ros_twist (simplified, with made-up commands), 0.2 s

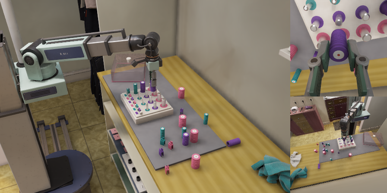R 565 -358 1043, 0 -1 -100, 17 99 -1, 28. Base. Camera 71 -1564 1854, 29 77 -57, 93 -37 -3

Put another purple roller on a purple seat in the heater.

twist: {linear: {x: -0.035, y: 0.148, z: -0.023}, angular: {x: 0.01, y: 0.01, z: 0.43}}
gripper: {position: 0.020}
cmd_vel: {linear: {x: 0.000, y: 0.000}, angular: {z: 0.00}}
